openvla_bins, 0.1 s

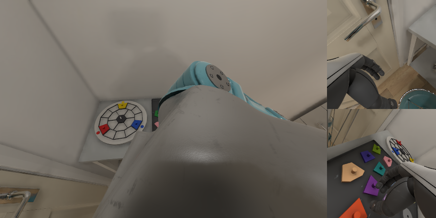R 243 42 710, -1 62 79, -99 9 -8, 28, tips 15 25 124, 24 69 125, 7 68 125. L -296 387 331, 44 41 80, 90 -24 -37, 60, tips 15 -9 124, 21 -84 125, 4 -84 125. Base. Head -73 52. Camera 671, 0 -62 -78

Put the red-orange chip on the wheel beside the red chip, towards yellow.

135 133 135 127 127 128 75 128 128 128 128 128 128 128 128 128 128 128 128 128 128 128 159 128 128 128 128 128 128 128 128 128 128 128 128 128 128
